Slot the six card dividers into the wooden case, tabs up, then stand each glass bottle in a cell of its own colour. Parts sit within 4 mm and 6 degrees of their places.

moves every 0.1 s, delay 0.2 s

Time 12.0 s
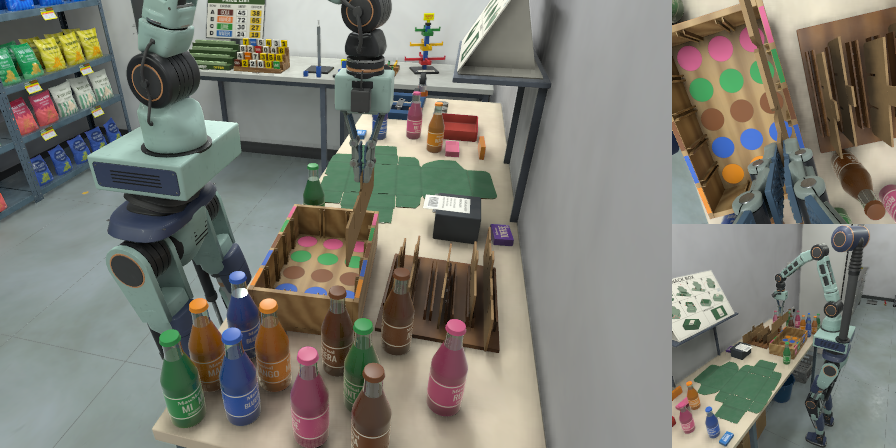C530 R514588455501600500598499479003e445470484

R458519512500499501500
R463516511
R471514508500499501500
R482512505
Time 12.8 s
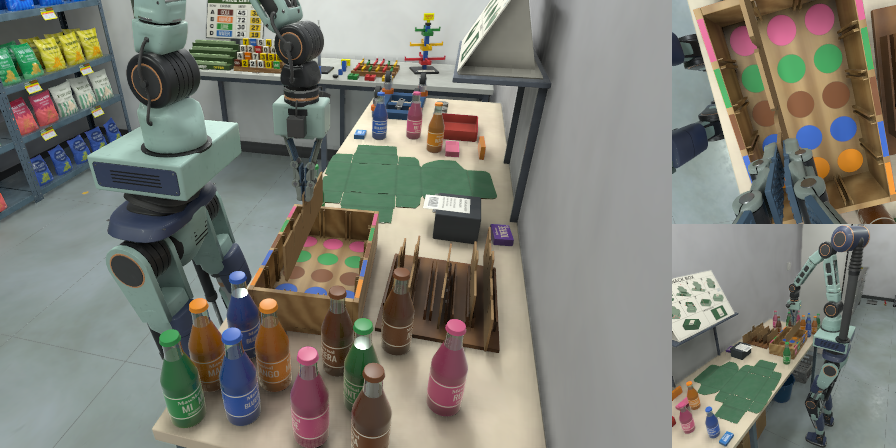C530 R486602463500600499598500481003e433466488

hold
R501501500
R501507500
R501514501
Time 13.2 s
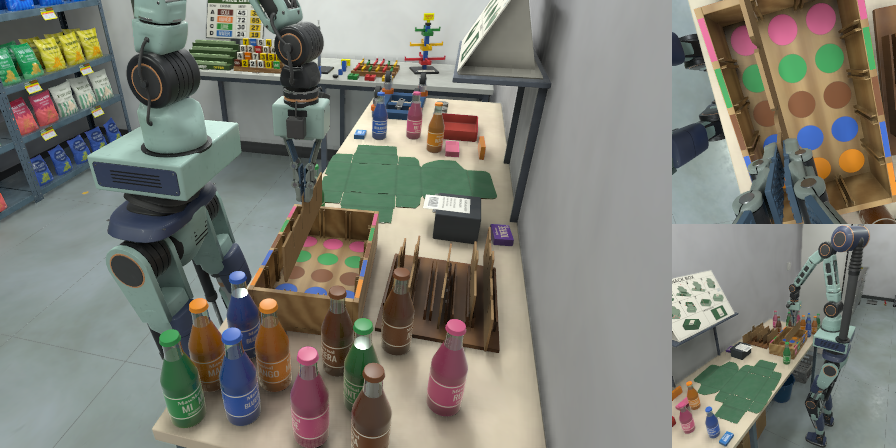C530 R485603463500600499598500481003e433466488

R501519501
R500522500
R500528500
R500534500500500499500
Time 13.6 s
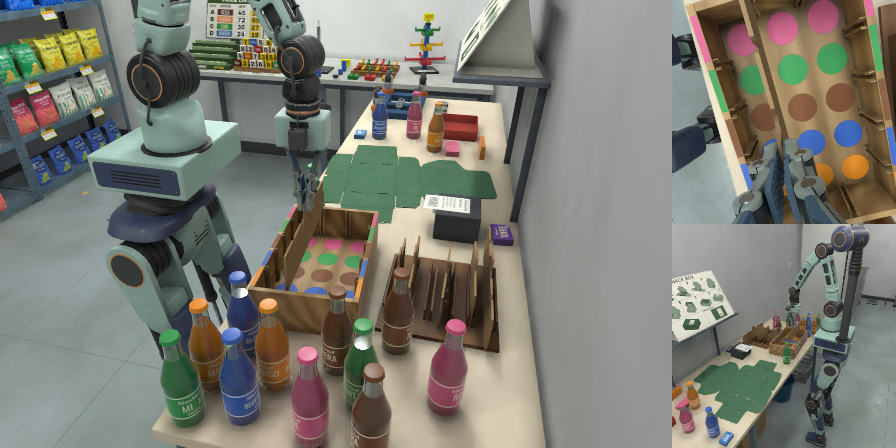C530 R486609463500600499598500481003e438468486

R500532500
R500526500
R500518500
R500511500
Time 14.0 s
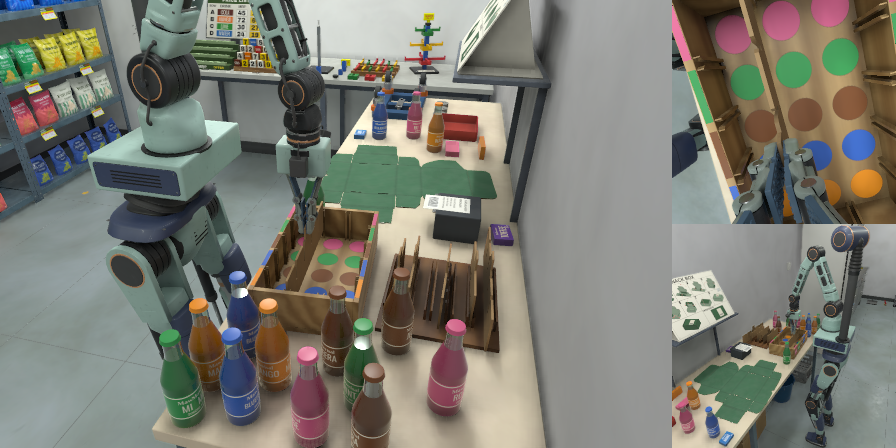C530 R486623463500600499598500481003e451473480

R500505500
hold
hold
R500500500
